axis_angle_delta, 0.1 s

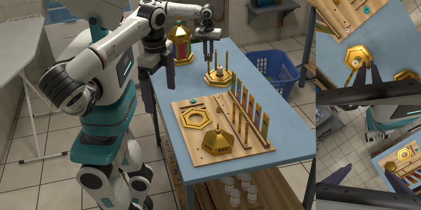R 320 -219 403, 0 0 -100, 32 95 0, 128. L 412 540 127, 0 0 -100, -99 15 0, 17. Base. Camera 534 -1049 982, -21 79 -58, 98 19 -10

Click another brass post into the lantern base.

right position: 0.0 -0.1 0.0
left position: 0.0 0.0 0.2; rotation: -0.63 0.69 0.35 0.2; gripper: 2.9
